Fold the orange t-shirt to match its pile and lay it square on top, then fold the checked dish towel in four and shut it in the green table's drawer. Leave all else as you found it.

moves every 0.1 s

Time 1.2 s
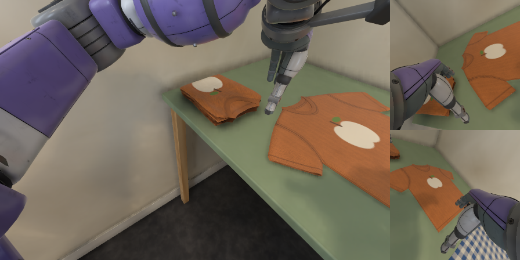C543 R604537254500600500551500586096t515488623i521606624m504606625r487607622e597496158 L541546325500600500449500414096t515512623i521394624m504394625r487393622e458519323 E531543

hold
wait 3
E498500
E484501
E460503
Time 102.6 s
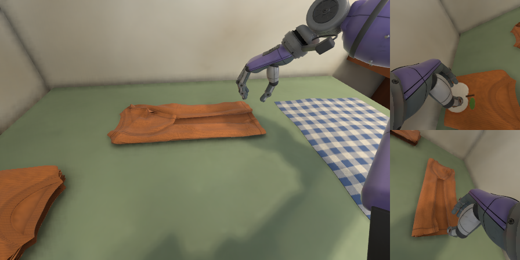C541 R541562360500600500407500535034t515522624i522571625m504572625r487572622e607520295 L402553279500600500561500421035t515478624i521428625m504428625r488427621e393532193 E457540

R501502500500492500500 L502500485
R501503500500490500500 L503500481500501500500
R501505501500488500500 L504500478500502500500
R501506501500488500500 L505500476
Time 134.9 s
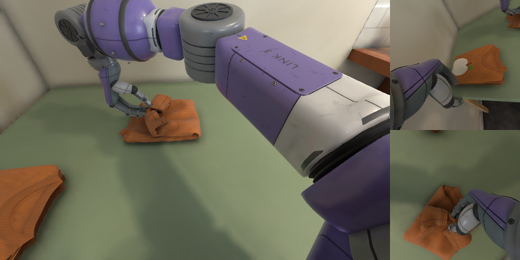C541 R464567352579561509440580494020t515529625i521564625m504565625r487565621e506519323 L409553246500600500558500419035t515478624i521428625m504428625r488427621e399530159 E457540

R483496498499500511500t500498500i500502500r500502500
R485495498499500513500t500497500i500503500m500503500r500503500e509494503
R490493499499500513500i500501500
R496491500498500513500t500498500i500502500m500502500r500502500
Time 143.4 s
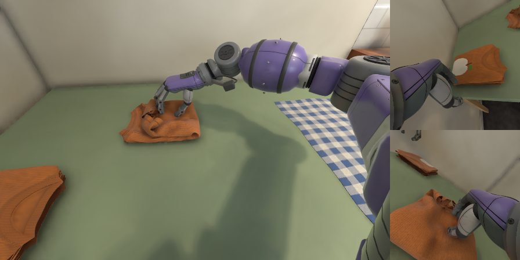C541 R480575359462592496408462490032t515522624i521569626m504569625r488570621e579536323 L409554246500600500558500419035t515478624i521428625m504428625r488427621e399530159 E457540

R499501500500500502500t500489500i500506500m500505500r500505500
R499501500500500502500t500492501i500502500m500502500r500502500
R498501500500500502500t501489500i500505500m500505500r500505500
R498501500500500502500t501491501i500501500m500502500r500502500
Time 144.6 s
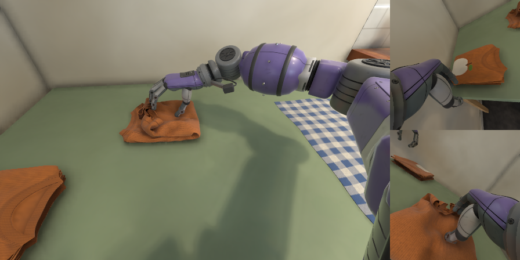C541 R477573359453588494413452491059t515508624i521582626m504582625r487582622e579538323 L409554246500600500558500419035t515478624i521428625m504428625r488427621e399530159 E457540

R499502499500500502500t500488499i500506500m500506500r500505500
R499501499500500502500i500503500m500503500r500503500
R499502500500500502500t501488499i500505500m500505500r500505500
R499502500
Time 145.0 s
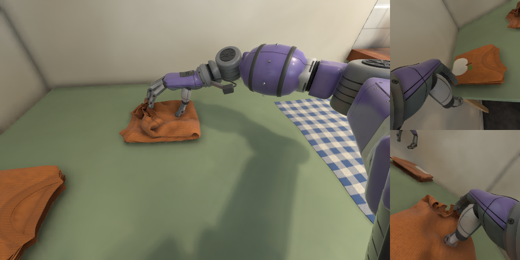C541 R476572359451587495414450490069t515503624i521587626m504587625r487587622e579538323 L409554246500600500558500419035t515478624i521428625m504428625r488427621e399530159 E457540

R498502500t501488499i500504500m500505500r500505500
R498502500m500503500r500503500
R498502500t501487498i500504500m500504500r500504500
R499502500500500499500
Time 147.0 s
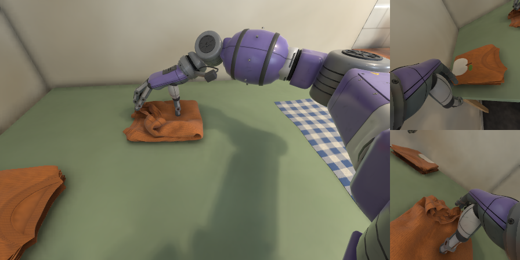C541 R471573358473596497404472489096t517487622i521604625m503606626r487607622e570535327 L409553246500600500558500419035t515478624i521428625m504428625r488427621e399530159 E457540

Rt501504501
Rt499504501
Rt500503501
Rt501503500
Rt502501500
Rt501500499
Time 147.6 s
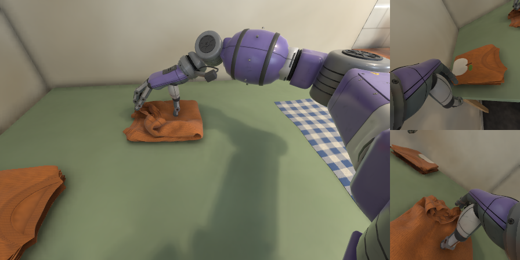C541 R471573358472596497405472489096t518492623i521604625m503606626r487607622e570535327 L409553246500600500558500419035t515478624i521428625m504428625r488427621e399530159 E457540

Rt499497500
Rt497496500
hold
Rt498498500
hold
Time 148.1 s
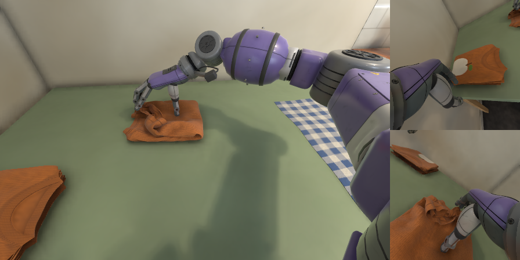C541 R471573358472596497405472490096t515488623i521604625m503606626r487607622e570535327 L409554246500600500558500419035t515478624i521428625m504428625r488427621e399530159 E457540

hold
Rt499499500
hold
hold
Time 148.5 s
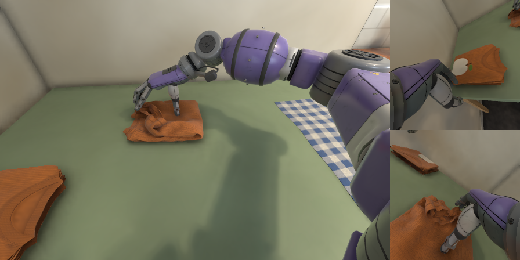C541 R471573358472596497405472490096t515488623i521604625m503606626r487607622e570535327 L409553246500600500558500419035t515478624i521428625m504428625r488427621e399530159 E457540

Rt500499500
hold
hold
R501499500500500503500t500501500i500501500r500499500
R502498500500500505500t500503501i500499501m501498500r500497500
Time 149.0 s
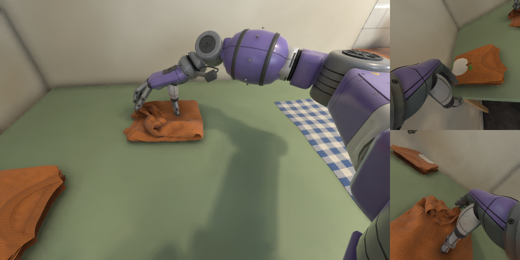C541 R471572358471596497405471490096t515487623i521605625m503606626r487607622e571535327 L409554246500600500558500419035t515478624i521428625m504428625r488427621e399530159 E457540

R504498500499500508500t500506502i500497501m501499500r500493500
R505498500499500511500t500504501i500499500r500499500
R506498500499500511500t500503501i499500500r500497500
R506498500499500510500t500510502i500496501m500497500r500497500
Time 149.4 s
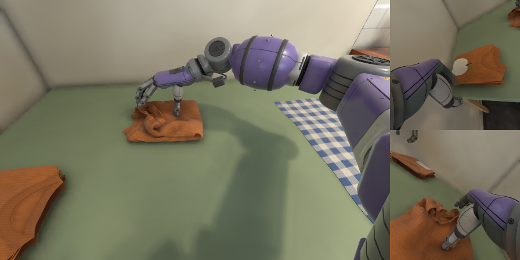C541 R473571358459591496410459490096t515492624i521601626m504605626r487602622e575537325 L409553246500600500558500419035t515478624i521428625m504428625r488427621e399530159 E457540

R505499501499500507500t500503500i500501499m500499499r500499500
R505501501499500504500t500503500i500498500m500496500r500496500
R504501501500500502500t500501499i500497499m500495500r500496500
R504502500500500502500t500503499m500492500r500496500
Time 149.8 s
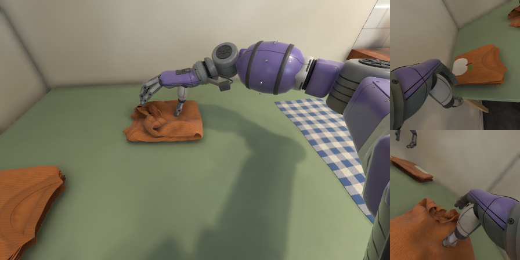C541 R475571358452588495413452490086t515498625i521598626m504600625r487597622e578538323 L409554246500600500558500419035t515478624i521428625m504428625r488427621e399530159 E457540

R504502500t500503500i500496500m500495500r500496500
R504501500t500504500i500495500m500495500r500496500
R504502500500500501500t500505500i500495500m500495500r500496500
R503502500i500496500m500495500r500496500
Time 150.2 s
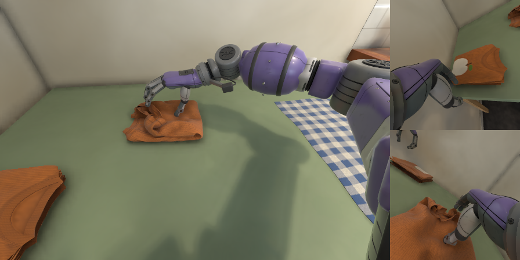C541 R476571358451587495413451490073t515504625i521592625m505593625r487592622e579538322 L409554246500600500558500419035t515478624i521428625m504428625r488427621e399530159 E457540

R503502501t500504500i500495500m499495500r500496500
R502502501t500503500i500495500m499495500r500495500
Rt500505500i500498500m500498500r500494500
R501502500t501518499i500491500m500495500r500494500
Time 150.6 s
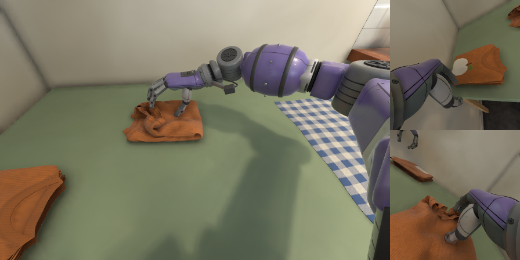C541 R477572359451587495414450490063t515508624i521586625m504587625r487586622e580538322 L409554246500600500558500419035t515478624i521428625m504428625r488427621e399530159 E457540

R500503500500500498500t502529495i500484499m500491499
R498503499500500494500t501522496i500487499m500492499r500497500
R496502499501500490500t500505499i500497500m500497500r500499500
R496502499501500487500t499489502i500503500m500499500r500498500
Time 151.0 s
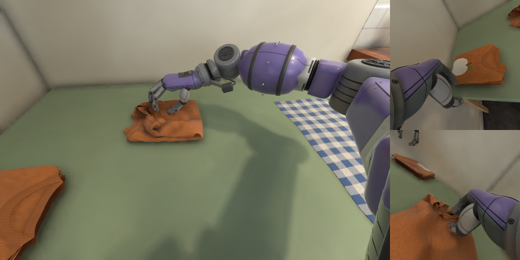C541 R477573358457590495410457490027t516533621i521573625m504579625r487582622e578538323 L409554246500600500558500419035t515478624i521428625m504428625r488427621e399530159 E457540

R496503500501500486500t499477504i500511501m500505501r500503500
R495503500502500485500t499487502i500503500m500499500r500497500
R495503500502500488500t500488500i500506500m500503500r500502500
R496502500501500490500t500495500i500501500m500499500r500499500
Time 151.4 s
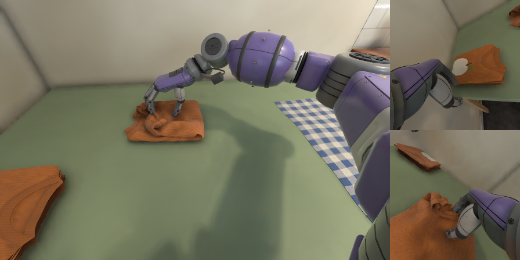C541 R476575358476597498404476489050t515515624i521580625m504580625r487581622e572536326 L409554246500600500558500419035t515478624i521428625m504428625r488427621e399530159 E457540

R497502500501500492500t500489500i500507500m500506500r500506500
R496501500501500494500t500493500i500501500m500502500r500502500
R496501499501500495500t500489499i500506500m500507500r500506500
R496501499500500496500t500493500i500502500m500503500r500502500
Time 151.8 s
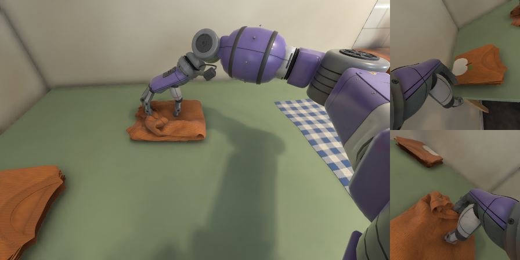C541 R475575358485599499402485489063t515506624i521585625m504585625r487586622e568535328 L409554246500600500558500419035t515478624i521428625m504428625r488427621e399530159 E457540

R496501500500500496500t500489499i500507500m500507500r500507500
R495501499500500497500t500493500i500503500m500503500r500504500
R496501500t500489499i500508500m500508500r500508500
R496500500500500499500t500494499i500504500m500504500r500504500
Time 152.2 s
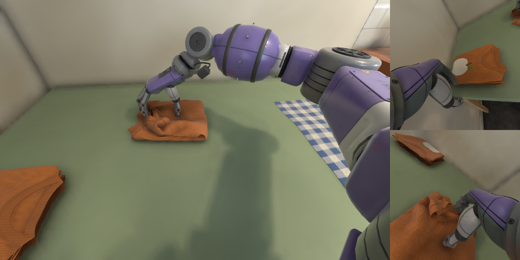C541 R473576358489599499401489489081t515496624i521592626m504592625r487593622e566535329 L409554246500600500558500419035t515478624i521428625m504428625r488427621e399530159 E457540

R497500500500500499500t500490499i500508500m500508500r500508500
R496500499501500499500t500494499i500504500m500504500r500504500
R497501499501500499500t500492498i500504500m500507500r500507499e498495501
R497500499500500499500t500497499i500503500m500503500r500503499e497496501
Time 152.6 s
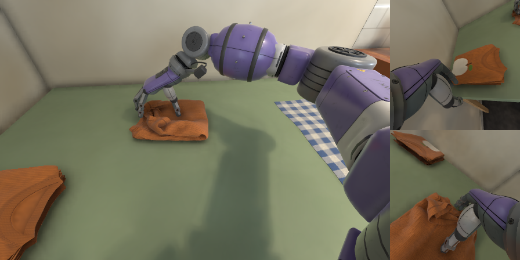C541 R472576358491600499401491489096t515487622i521599626m504600625r487600622e564534329 L409553246500600500558500419035t515478624i521428625m504428625r488427621e399530159 E457540

R497500500t500496498i500506499m500506500r500506500
R497500500t500500499i500502499m500502500r500502500
R498501500t500501501i500503499m500504500r500503500
R498500500t500503502
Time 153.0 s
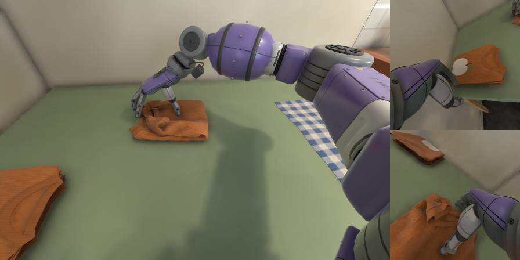C541 R471576358492600499401492489096t515484621i521603625m504604625r487605622e563534329 L409554246500600500558500419035t515478624i521428625m504428625r488427621e399530159 E457540

R499500500t500503502
Rt500504501
Rt500503501
hold
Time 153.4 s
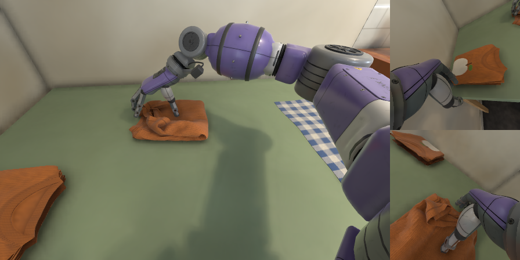C541 R470576358492600499401492489096t515488623i521606624m504606625r487606621e563534329 L409554246500600500558500419035t515478624i521428625m504428625r488427621e399530159 E457540

R500499500t500502501i500499500m500499500
R500496500
R500491500500500501500t500503501i500498501m500497500r500497500
R501485500500500503500t500504501i500494501r500493500
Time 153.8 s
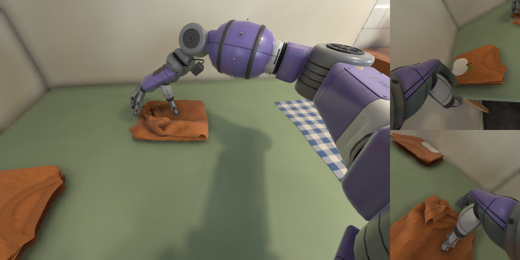C541 R470574358491600499401491489096t515490624i521605624m504605625r487605622e563533329 L409554246500600500558500419035t515478624i521428625m504428625r488427621e399530159 E457540

R502480500500500504500i500496501r500498500
R502477500500500504500t500503501i500497501r500496500
R502478499499499504500t500508502i500495501m500496500r500495500
R502482500499500504500t500503500i500498500m500495500r500497500
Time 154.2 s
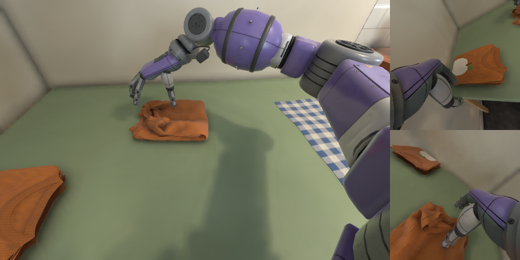C541 R471564358485599499402485489087t515497626i521597626m504601625r487598621e565532329 L409554246500600500558500419035t515478624i521428625m504428625r488427621e399530159 E457540

R503488500499500503500i500498499m500495500r500497500
R503493499500500503500t500499499i500499499m500495500
R504496498500500503500t500502499i500497500m500495500r500496500
R506498496500500503500t500503500i500497500m500496500
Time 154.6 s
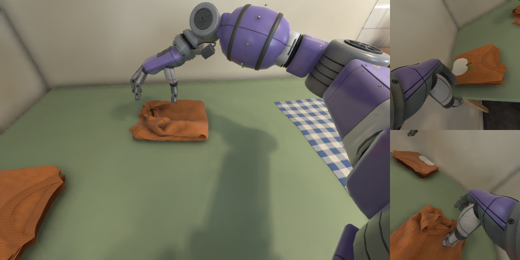C541 R472562357481598498403481489081t515498625i521595626m504595625r487595621e567532328 L409554246500600500558500419035t515478624i521428625m504428625r488427621e399530159 E457540

R507498496499500503500t500504500i500495500m500495500r500495500
R508499495t500504500
R509499494500500502500t500504500i500495500m500495500r500495500
R509499493500500503500t500504500
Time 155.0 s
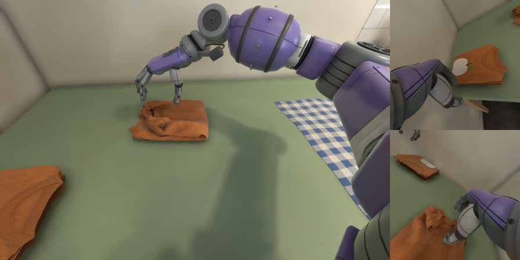C541 R475561355478597498403478489072t515503625i521590625m504590625r487590621e572532326 L409554246500600500558500419035t515478624i521428625m504428625r488427621e399530159 E457540

R510498493t500504500i500495500m500495500r500495500
R510499492499500502500
R510499492t500504500i500495500m500495500r500495500
R510499492500500502500
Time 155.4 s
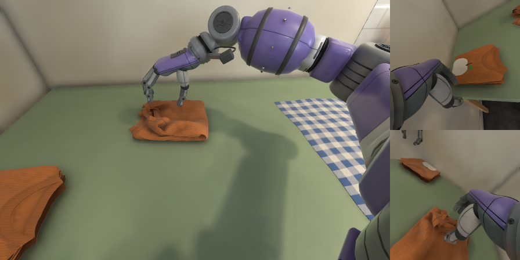C541 R480560352475597497404474490061t515508625i521583625m504584625r487584621e578532324 L409554246500600500558500419035t515478624i521428625m504428625r488427621e399530159 E457540

R510499492500500502500t500504500i500495500m500495500r500495500
R510499492500500502500t500504500r500497500
R509499493499500502500t500504500i500495500m500495500r500495500
R508500493t500504500i500497500r500497500
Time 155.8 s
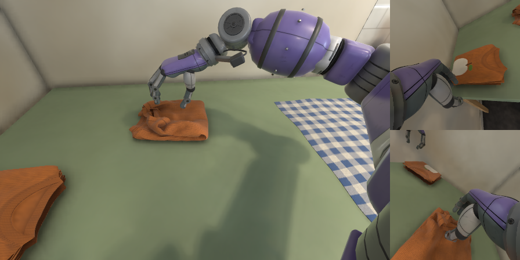C541 R483560349471596497405471490051t515512625i521578625m504578625r487579622e583532321 L409554246500600500558500419035t515478624i521428625m504428625r488427621e399530159 E457540

R507500493500499501500t500504500i500495500m500495500r500495500
R506500494500499501500t500504500
R505500495500500502500t500505500i500495500m500495500r500495500
R504501495t500505500
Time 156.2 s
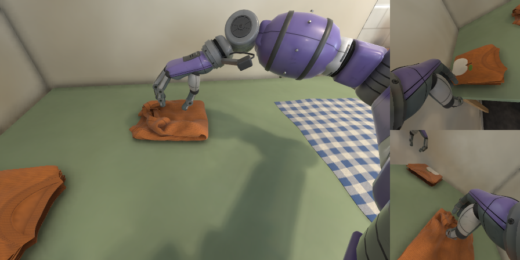C541 R486560346469595497405469489040t516517625i521573625m504573625r487573622e586532318 L409554246500600500558500419035t515478624i521428625m504428625r488427621e399530159 E457540

R503501496500500501500t499505500i500496500m500495500r500495500
R502502496499500501500t499505500i500497500r500497500
R502503496t500505500i500495500m500495500r500495500
R503504496500500501500t500506500m500497500r500497500
